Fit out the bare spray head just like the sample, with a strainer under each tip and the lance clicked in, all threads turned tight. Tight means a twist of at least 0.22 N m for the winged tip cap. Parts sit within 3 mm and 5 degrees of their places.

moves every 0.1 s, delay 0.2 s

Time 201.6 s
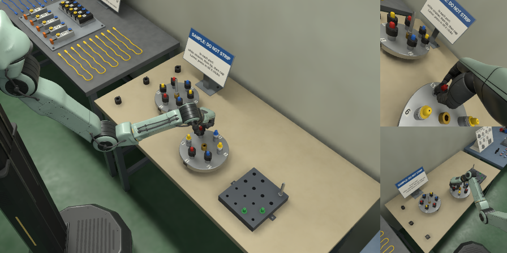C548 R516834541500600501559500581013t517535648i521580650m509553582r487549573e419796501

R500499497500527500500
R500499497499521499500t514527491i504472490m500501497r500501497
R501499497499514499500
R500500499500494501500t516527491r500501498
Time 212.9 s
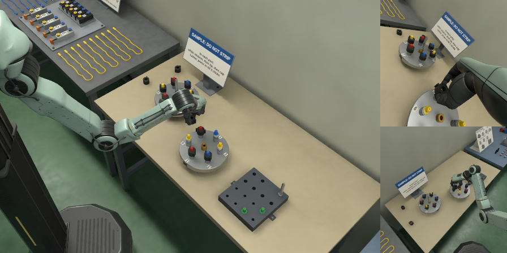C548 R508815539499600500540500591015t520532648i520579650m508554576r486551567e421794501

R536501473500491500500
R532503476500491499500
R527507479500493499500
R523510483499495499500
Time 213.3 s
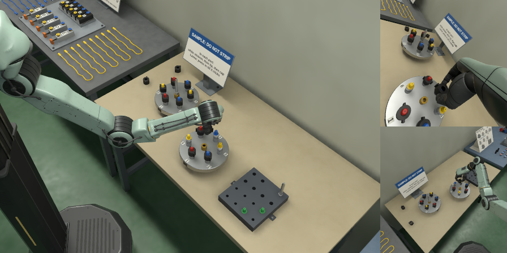C548 R525815526499600500524500597015t520532648i520579650m508554576r486551567e438781495

R521512484499495499500
R515517489500496499500
R507523494500497499500
R502522498
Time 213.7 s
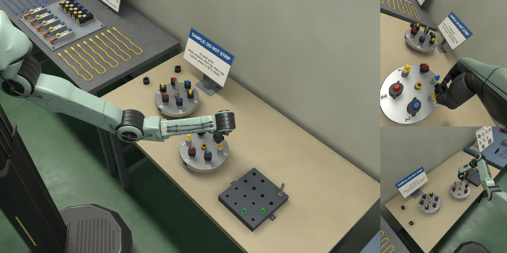C548 R535820518499600500515500599015t520532648i520579650m508554576r486551567e449769491

R500516500
R500508500
R499503500
R500500500
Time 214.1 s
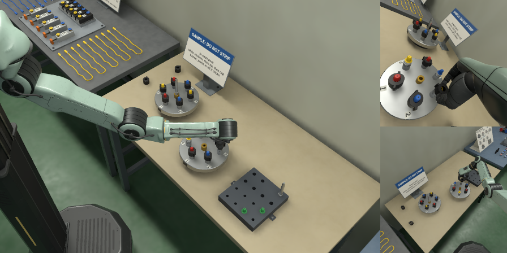C548 R536828517500600500513500599015t520532648i520579650m508554576r486551567e452765490

hold
hold
R500501502
R500502504
R500502503
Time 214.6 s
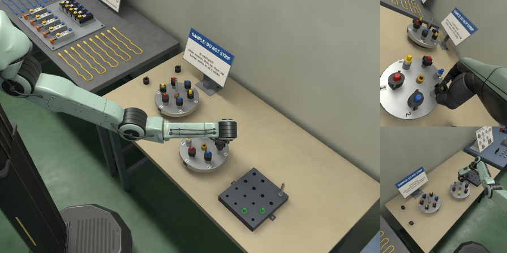C548 R536828517500600500513500599015t520532648i520579650m508554576r486551567e452765490

R501503501
R500505500
R500505499
R500505499
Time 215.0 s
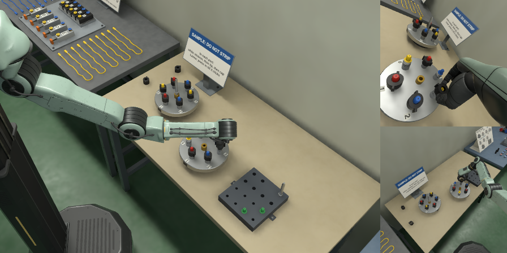C548 R536830518500600500513500599015t520532648i520579650m508554576r486551567e452765490

R500505500
R500505500500499500500
R500505500
R500504500
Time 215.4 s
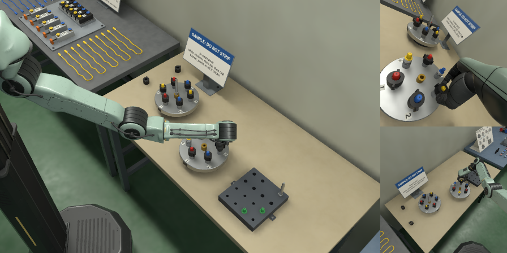C548 R536832518500600500513500599015t520532648i520579650m508554576r486551567e452764490

R500505500
R500503500
hold
hold
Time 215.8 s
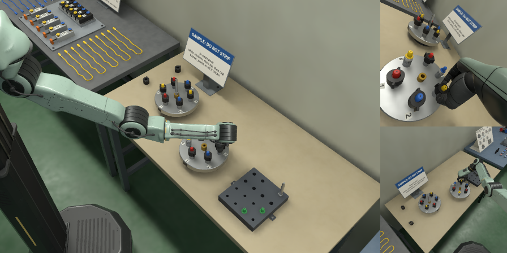C548 R536834518500600500512500599015t520532648i520579650m508554576r486551567e453763490

R500503500500509500500
R500502500500517500500
R500502499500520500500
R500502500500520500500
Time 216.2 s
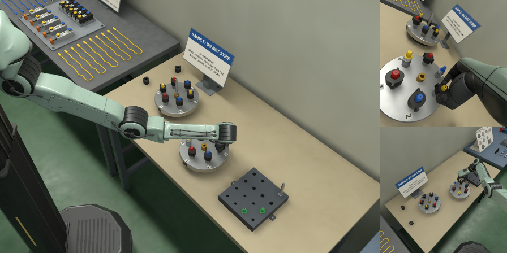C548 R536834518500600500518500598015t520532648i520579650m508554576r486551567e451766490

R500502500500521500500
R500502499500524500500
R501502499500529500500
R501502499499533500500
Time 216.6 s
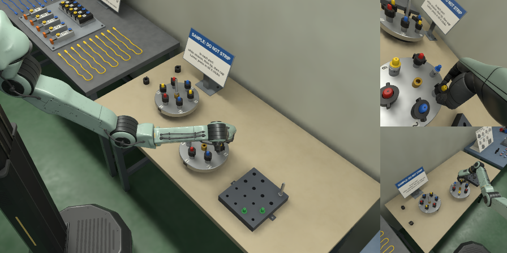C548 R536834518500600500547500588015t520532648i520579650m508554576r486551567e441778491

R500502499499534500500
R501502499500533499500
R501502499500533499500
R501502499499532500500
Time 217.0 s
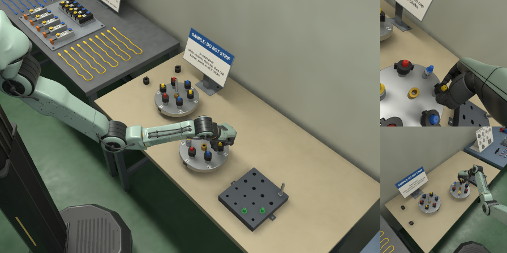C548 R536834517499600500582500558015t520532648i520579650m508554576r486551567e430788495

R501502499499532500500
R501502498499532500500
R500502498499532500500t500510498
R500502498499524499500t500505499i501496499
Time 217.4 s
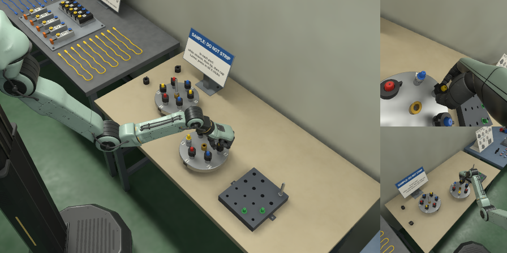C548 R537834517500600500599500512016t520531648i521579650m508554576r486551567e424793500

R501502498499511499500t499500500i500501500
Rt500499500
hold
Ri499501500
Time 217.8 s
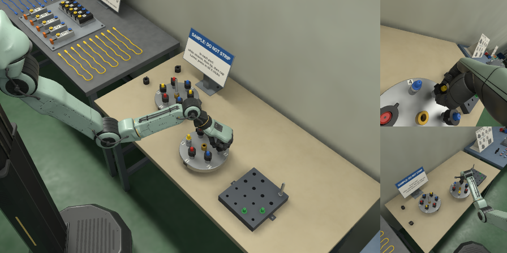C548 R537834517500600500598500479017t520530649i521579650m508554576r486551567e423793504

R500500500t500499500i500502500
Rt499496500i499506500m500500501r500499501
Rt499493500i499508500m500499506r500498506
Rt499495500m500498509
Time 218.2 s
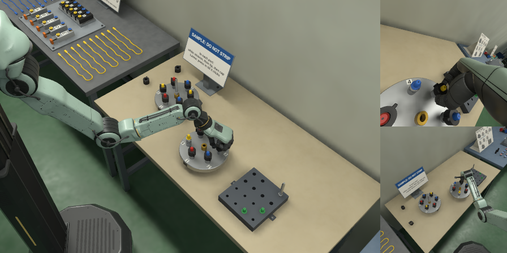C548 R537835517500600500598500479020t521528649i520580650m508554576r486551567e423793504

Rt500498500m500498509r500499507
Rt500501500m500500507r500499507
Rm500500503r500499506
R494499497500505500500m500501502
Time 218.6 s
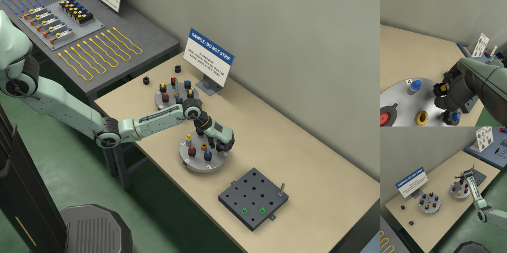C548 R537835517500600500598500479028t520523649i519588650m508552585r487549573e423793504

R484499493500512501500m499500502
R477499492500512501500r500500501
R476499494500506500500
R478500500
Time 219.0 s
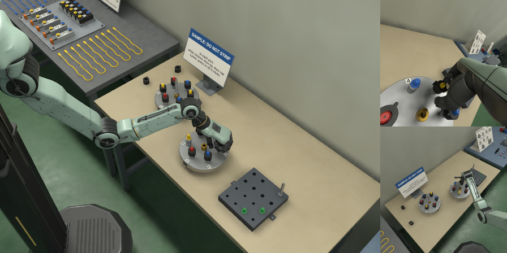C548 R533834515500600500595500470027t520524649i519588650m508552589r487548579e420794504

R480501508i500499500
R485501516i500498500
R492500521
R500501524i501497500
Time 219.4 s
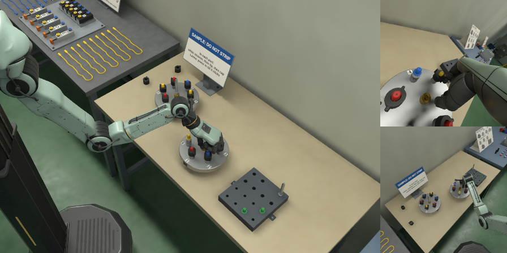C548 R524834515500600500594500465028t520524649i519590650m508552590r487548580e412799504

R510502523
R519503517m500501500
R524502508i500502500
R523502497i500504500
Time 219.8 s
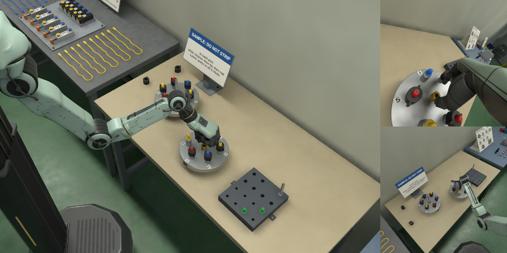C548 R523833524501600500593499464026t520524649i520586650m508552589r487548580e413798507

R520501488i499505500
R514500481
R507499476i498506501
R497500474i498504500
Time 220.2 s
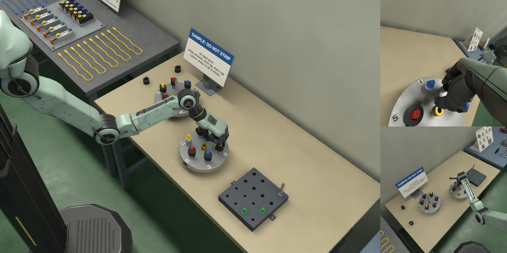C548 R532834525500600500594500465026t520524649i521585649m508553589r487548580e421794509

R488500478i498501500
R482499486i499499500
R479500495i500497500
R479501505
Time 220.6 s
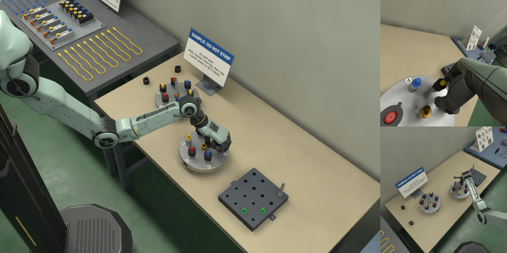C548 R532834515500600500594500465029t520524649i519592650m508553589r487548580e419795504

R482500513i501495500
R488500521i501494500
R497500526i501494500
R506500524i501496499
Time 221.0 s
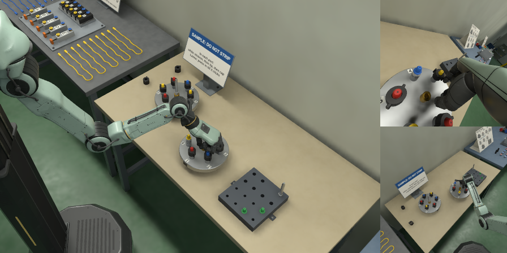C548 R523834515500600500593500464029t520524649i519592650m508553589r487548580e412799504

R514501521
R520501512
R523501502i500502500
R522501493i500504501
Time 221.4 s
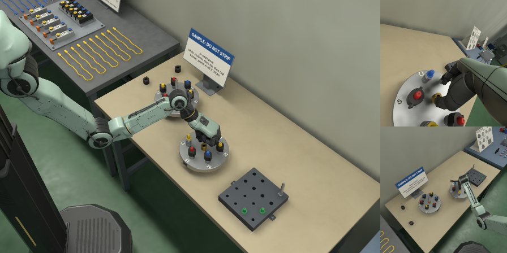C548 R524834525500600500594500465026t520524649i520585649m508552589r487548580e414797508

R518501486i499507501
R511500479i498507501
R502500474i498507501
R492500475i498503500
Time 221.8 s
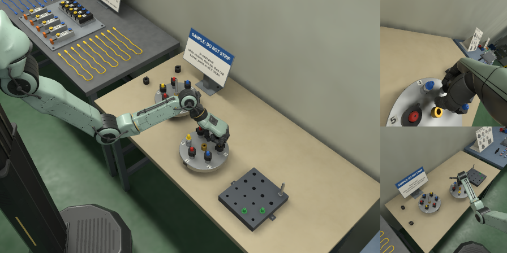C548 R533834524500600500594500466025t520524649i521584649m508553589r487548580e422793508

R484499482i498501500
R480500490i498500500
R479500499i499498500
R480500508i500496500
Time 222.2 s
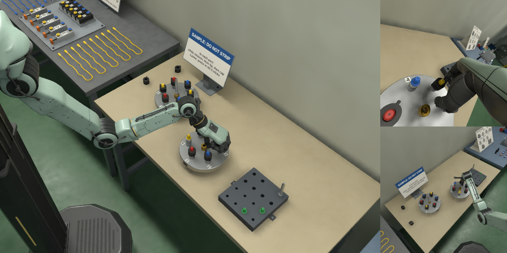C548 R531834515500600500594500465029t520524649i519592650m508553589r487548580e418796504

R484501515i500494500
R491500520i500494499
R499500524i501494499
R510500522i500496499
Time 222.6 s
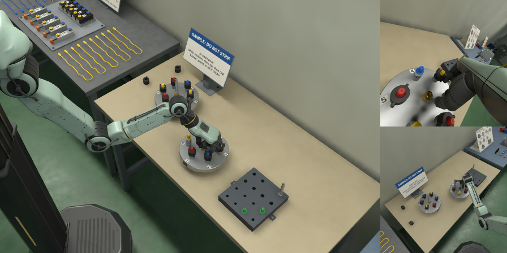C548 R522834517500600500594500465030t520524649i518593651m508553589r487548580e412799504

R518501517i500498500
R522501508
R523501498i500503501
R520500489i499504501
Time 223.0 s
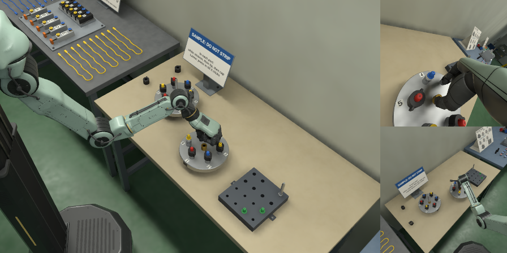C548 R525834526500600500594500465026t520524649i520584649m508552589r487548580e415797508

R515500482i499506501
R507500477i498506500
R497500473i498506500
R497500481500498500500
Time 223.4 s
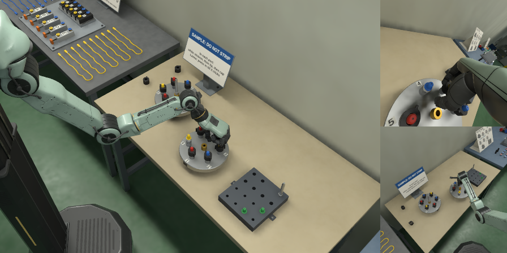C548 R534834523500600500594500466026t520524649i521585650m508553589r487548580e422793508

R506500494500495500500i498501500
R510500499499495500500
Ri499499500
Ri501498500
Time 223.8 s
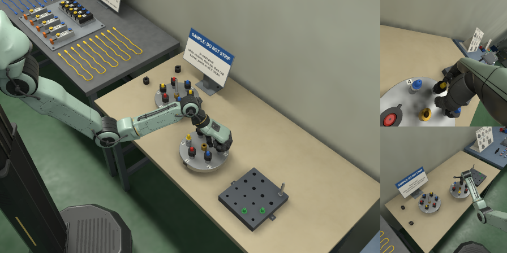C548 R535834517500600500595500470029t520524649i519591650m508553589r487548580e422793505

hold
R499499501
hold
Ri500499500
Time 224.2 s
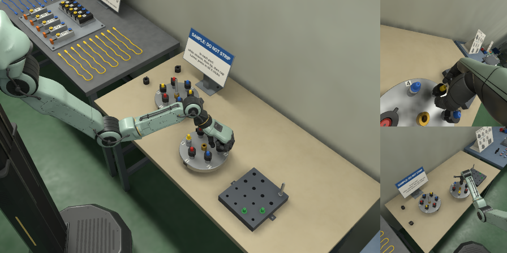C548 R536834517500600500596500472028t520524649i520590650m508553589r487548580e423793505

R501501501
hold
hold
Ri500499500
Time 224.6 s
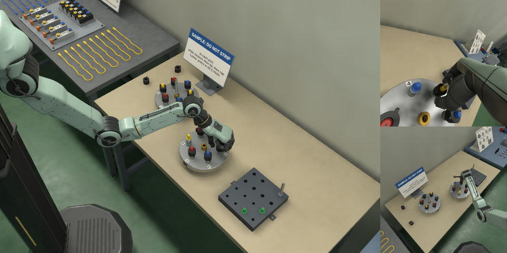C548 R536834517500600500596500472028t520524649i520590650m508553589r487548580e423793505

Rt500504500i500495500
R500500499t500507500i500492500
Rt499510500i500490500
Rt500511500i501489500
Rt500498500i501493500
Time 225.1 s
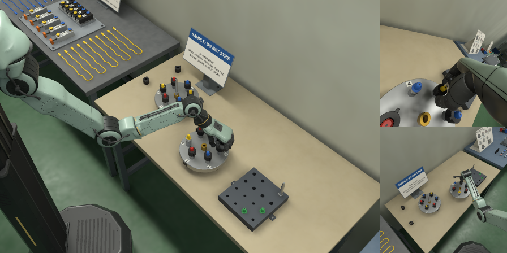C548 R536834517500600500596500472023t520527649i520586650m508553589r487548580e423793505

R500500500t500501499i500497499
Rt501513496i502486495m500500498r500500498
Rt502526493i504476492m500500496r500500496
Rt503532490i505471489
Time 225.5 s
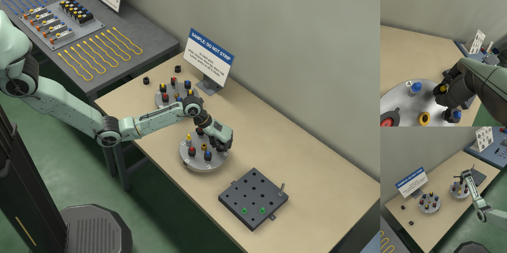C548 R536834517500600500596500472017t520529649i521579651m508553589r487548580e423793505

Rm500500496r500500496
R500499501500507500500i505471489m500500496r500500497
R500499500500518500500r500500497
R500499500500524500500m500500496r500501497
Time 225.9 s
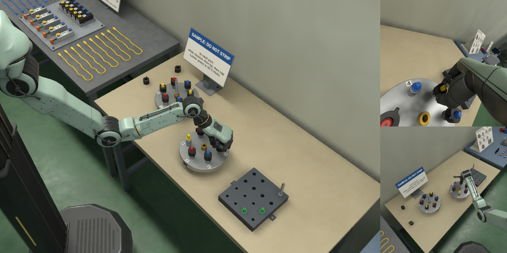C548 R536834517500600499596500472014t520532649i521578650m508553585r487548576e423793505

R500499501500526500500
R500499501500526500500t508530490m500500496r500501497
R500499500500526500500
R500499500500527500500t514530490m500500497r500501497
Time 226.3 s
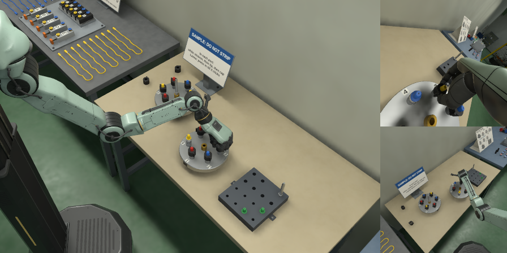C548 R536834517500600500582500442013t514533648i526577650m508553580r487549572e426790509

R500499500499527500500
R500499500499526501500t516530490m500501498r500501498
R501499500500526501500
R501499500500526500500t518530490i499471489r500501499
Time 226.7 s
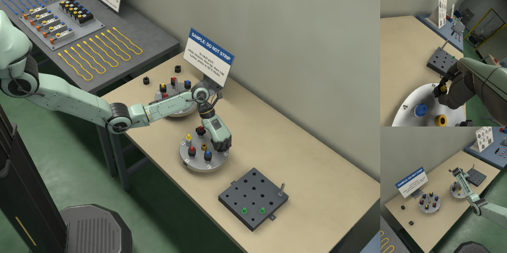C548 R536834517501600500553500415012t512533648i526577650m508553577r487550569e434782515

R500499499500523500500
R500499499500520501500t521531490
R498499499500515501500i502473489
R499500500500494499500t523532489i503473490
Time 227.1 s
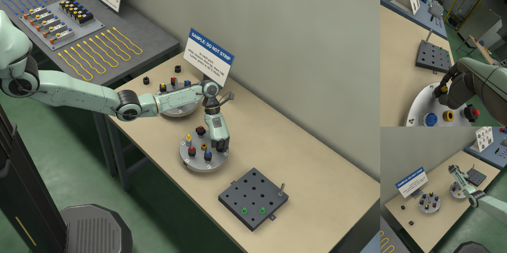C548 R536834517501600500520500402014t511533648i523577650m508554576r486551567e444770519

hold
R499499500500496500500t523532489i504474490
hold
hold
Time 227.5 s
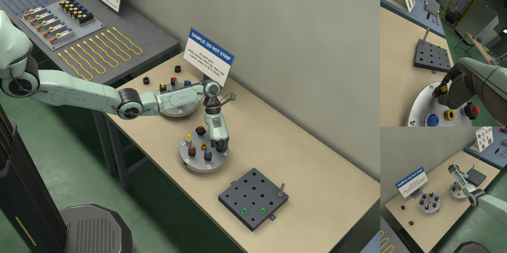C548 R536834517501600500519500402014t514532648i522577650m508554576r486551567e444770519

Rt512518495i501485495
Rt501502500i500498500
Rt500499500i500501500
R501500500
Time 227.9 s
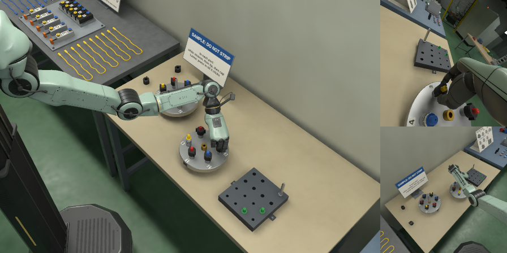C548 R536834517501600500520500402015t515532648i523577650m508554576r487551567e444770519

Rt502500500i500501500
Rt502500500i500501500
Rt503496500i500504500
Rt505493500i498509500m500499506r500498505
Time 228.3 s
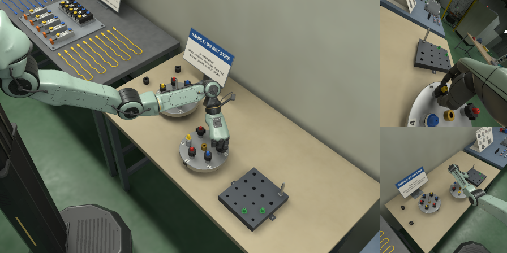C548 R536834517501600500519500402018t513529648i523579650m508554576r487551567e445769520

Rt506494500i497510499m500499507r500497508
Rt507496500i497506499m500500507r500498509
Rt505499500i498500500m500500507r500499507
Rt501502500m500500506
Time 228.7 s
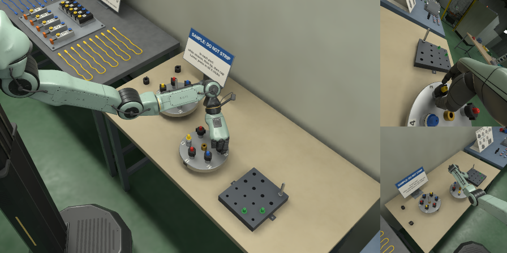C548 R536834517501600500519500402028t518523648i521588650m508553582r487549573e445769520

Rt499503500m500499504r500500503
Rt498503500m500500502
R500497500t498501500i500501500m500500502
R500492499
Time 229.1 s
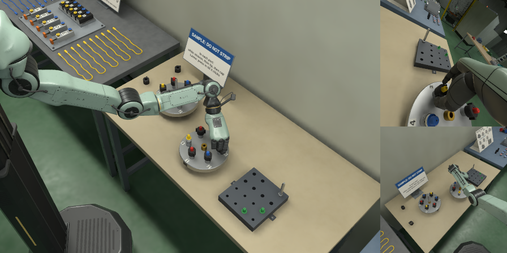C548 R536834517501600500519500402028t521523649i519588650m508552588r487548579e445769520

R498483501
R495472506500498500500
R490467515500495500500
R481470528500493500500
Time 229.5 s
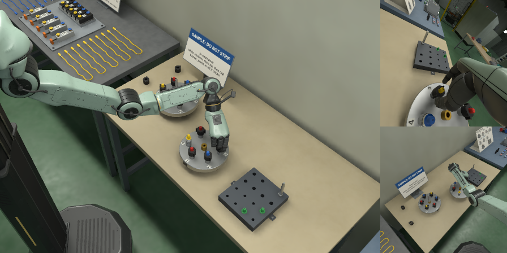C548 R536829518501600500519500402028t519523649i519589650m508552589r487548580e444770520

R475475538500492501500t501500500
R472480543500490501500
R471484544500489501500
R470488544500489501500
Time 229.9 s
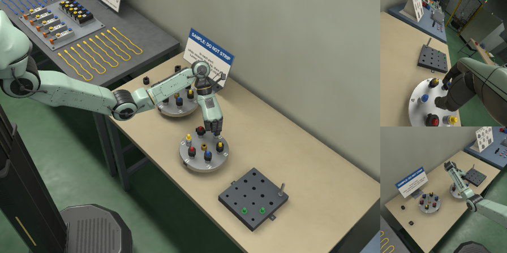C548 R528816531501600501530500405028t519524649i519589650m508552589r487548580e438775524

R469490545500489501500
R469492545500488501500
R469493546500487501500
R469495546500487501500
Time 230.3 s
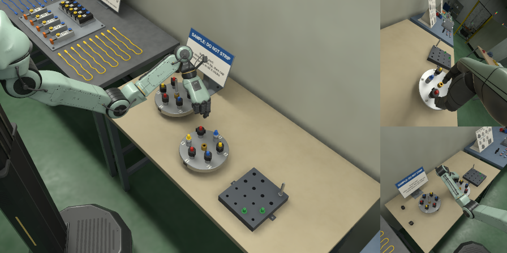C548 R515810551501600500546500411028t520524649i519589650m508552589r487548580e429780532

R470496545500487500500
R470497545500486500500
R469499545500486501500
R469500546500486501500
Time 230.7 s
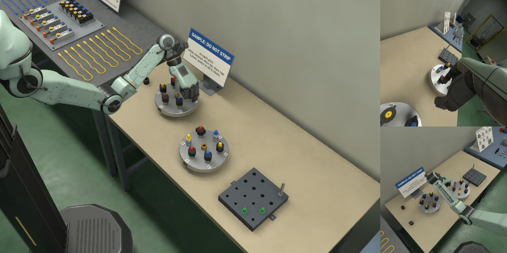C548 R502808572501600500563499422028t520524649i519589650m508552589r487548580e420783539

R470501546501486501500
R470503545501486501500
R470504545500486500500
R470505545500486500500
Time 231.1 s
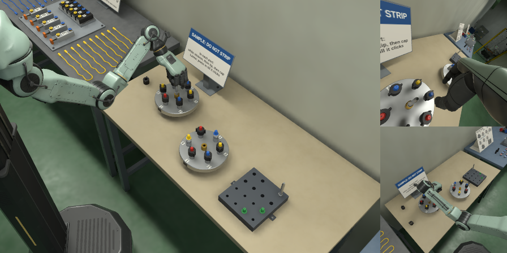C548 R489808593500600500578500438028t520524649i519589650m508552589r487548580e412783546

R470507544501486500500
R470510544501487500500
R470513544501487501500
R471515543501487501500
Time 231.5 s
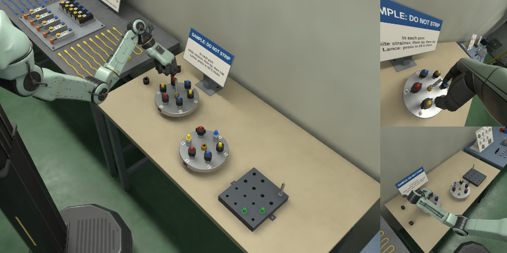C548 R476811613501600499590499456028t520524649i519589650m508552589r487548580e405782553

R472517542501488500500
R472521542501488500500
R473526540501488500500
R476530537501489500500
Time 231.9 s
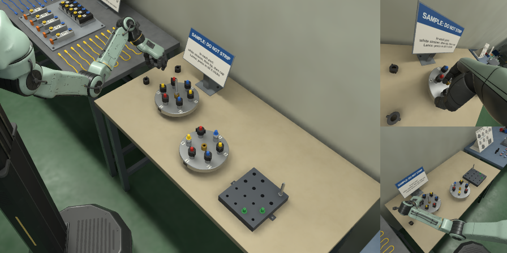C548 R463818633500600499597500474028t520524649i519589650m508552589r487548580e398780560

R479536531501490500500
R483542525502491500500
R488543518502492500500
R494537510501494500500
